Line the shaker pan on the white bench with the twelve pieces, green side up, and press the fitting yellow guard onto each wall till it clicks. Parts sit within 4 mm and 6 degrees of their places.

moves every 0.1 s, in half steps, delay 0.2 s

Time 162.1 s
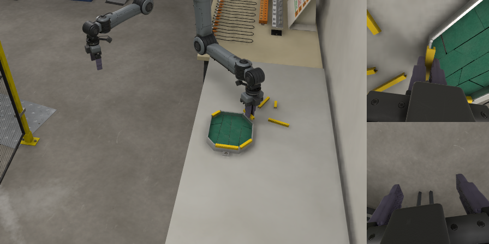C540 R385810731500600500454500589094e448750796 L583807620500600500412500452012e532754695

hold
L500514500500502500500
L498526501
L500528503
L501526502
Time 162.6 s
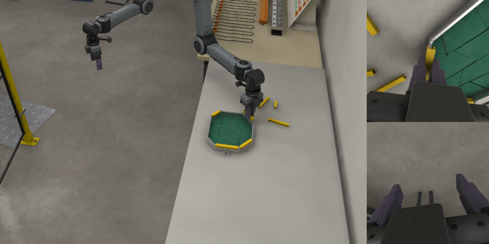C540 R385810731500600500454500589094e448750796 L582810620500600500412500453012e532754695

L500520500
L499514498
L500508500
L500508500
hold
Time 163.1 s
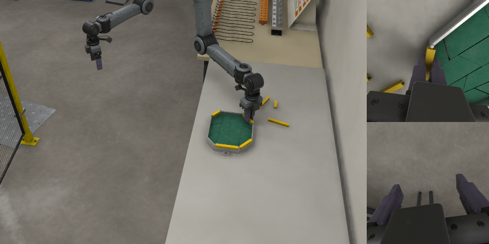C540 R385809731500600500454500589094e448750796 L582814621500600500412500453012e532754696

hold
L500506500500500500517
L500504500
L500502500
hold
L500500500
L500494500
L500484500
L501474504500502500500
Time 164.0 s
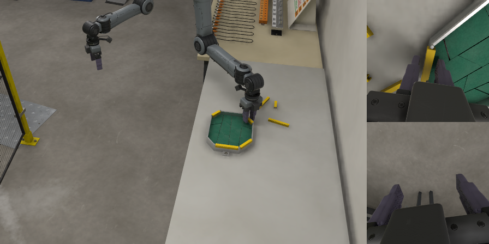C540 R385809731500600500454500589094e448750796 L582814621500600500412500453029e532754695

L504470522500512500500
L509472546500524500500
L513484579500540500500
L519496605500552500500
L522500618502558499500
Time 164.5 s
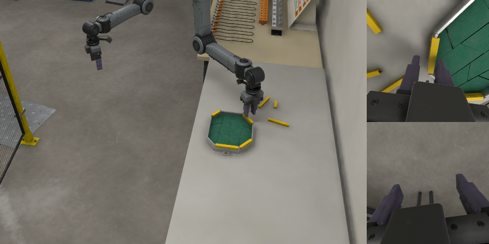C540 R385810731500600500454500589094e448750796 L584807628500600499406500466029e527755701

L522500618502560499500
L521500611502558499500
L518502596502550499500
L513502565501532502500
L506500532501516502500e491498487
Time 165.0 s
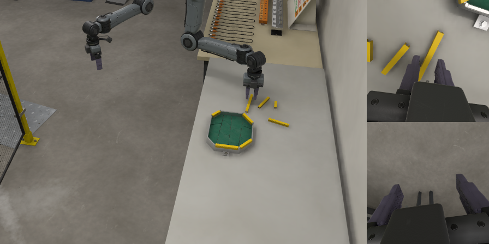C540 R385809731500600500454500589094e448750796 L590807659500600499402500520029e513754706

L503498510502508499500e498500494
L501500502
hold
hold
L497522490
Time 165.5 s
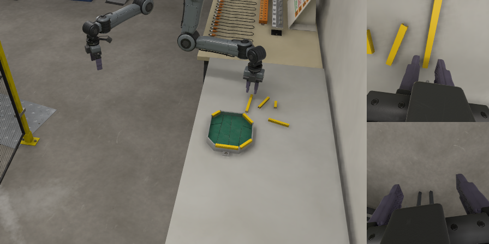C540 R385810731500600500454500589094e448750796 L591807666500600500405500532029e512754705

L493544478
L490552473
L489552468
L492536479498498501500
L498516494498498501471
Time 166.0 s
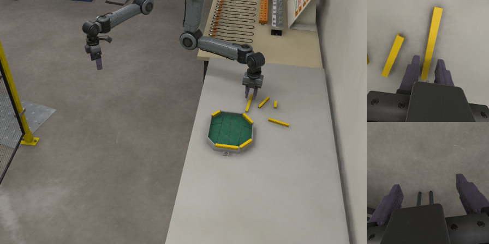C540 R385810731500600500454500589094e448750796 L589816661500600501405500532029e517755711

L500508500
L500506500
hold
hold
hold
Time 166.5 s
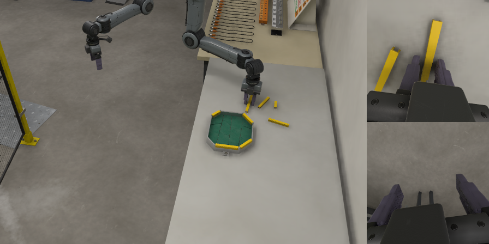C540 R385810731500600500454500589094e448750796 L589821660500600500405500531022e518755711

hold
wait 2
L492474493
L481446481
L455438456500496500500
L430444432500494500500
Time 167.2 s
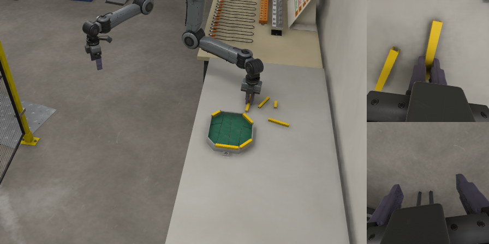C540 R385810731500600500454500589094e448750796 L587817659500600500405500531012e515755709

L414468419500494500500
L408490411500494500500
L406500408501494502500
L406500408498494501500
L404500406498492501500
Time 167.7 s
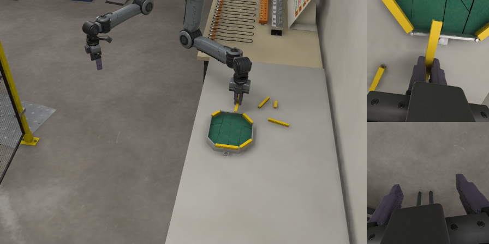C540 R385810731500600500454500589094e448750796 L569807641501600500403501526012e515754711

L404502409498492501500
L412500413498494501500
L423500425498496501500
L448500449498496501500
L474500472
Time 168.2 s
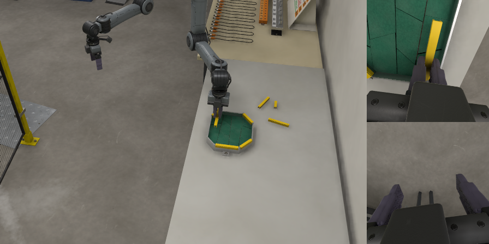C540 R385809731500600500454500589094e448750796 L543807616501600500402501520012e523755703

L492502489
hold
hold
hold
L500514500
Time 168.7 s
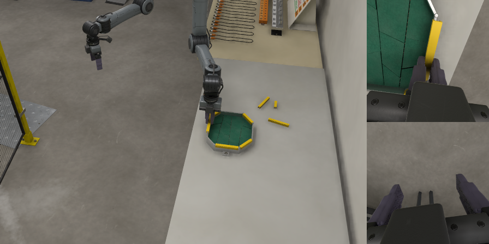C540 R385810731500600500454500589094e448750796 L535807608500600499402500518012e524755697

L500528500
L501530502
L501524502
L500520500
L500516500
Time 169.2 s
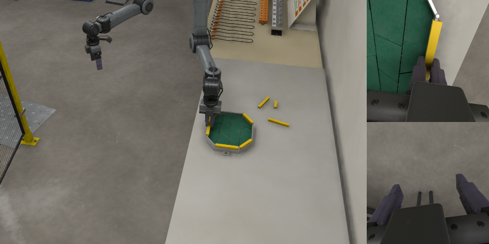C540 R385810731500600500454500589094e448750796 L535812608500600499402500518012e525755698

L500510500
L498510501500500500500
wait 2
L498508501500500500517
L498506501
L498504501
hold
L498502501
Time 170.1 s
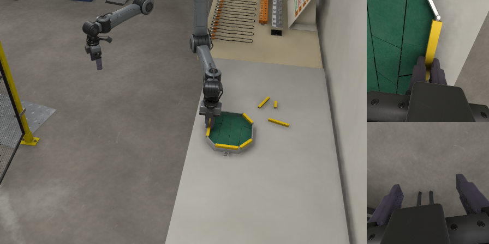C540 R385810731500600500454500589094e448750796 L535814608500600500402500518012e525755697

L500496500
L503484500
L507474502
L522470513
L546470526
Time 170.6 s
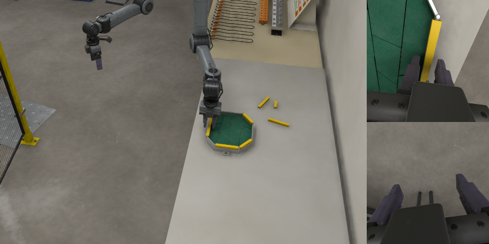C540 R385809731500600500454500589094e448750796 L535813608500600500402500518029e525755697

L579482544500502500500
L605496559
L617502568500502500500
L620500569
L621500568502502499500
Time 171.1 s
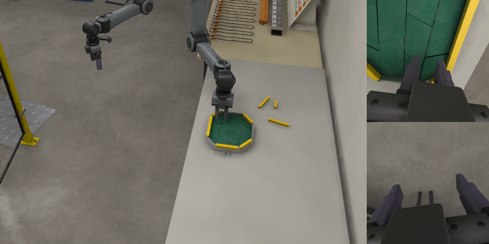C540 R385810731500600500454500589094e448750796 L555807620500600500402500519029e521755703

L623500566
L623500566500502497500
L621498568
L621498568500502500500
L621500568500504500500
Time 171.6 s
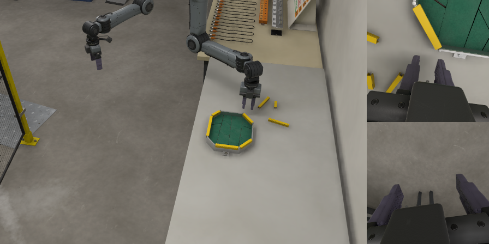C540 R385809731500600500454500589094e448750796 L589807639500600500402500521029e525755700

L612500562
L599498554
L565498534
L533498518
L512500506
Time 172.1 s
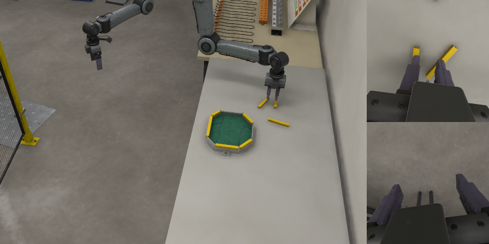C540 R385810731500600500454500589094e448750796 L617807655499600500403499523029e538753695

hold
hold
hold
L500522500
L500544500
